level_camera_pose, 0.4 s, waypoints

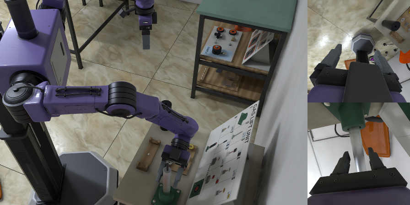R 38 990 548, -36 34 -87, 92 0 -38, 52. L -39 756 1071, 0 100 0, 6 0 -100, 94. Base. Camera 1106, -1 73 69, 100 1 0
R509748387464534413592500462052 L490689518500600500506500400094 B500500500

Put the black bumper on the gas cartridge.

R512747393467549420592500462052
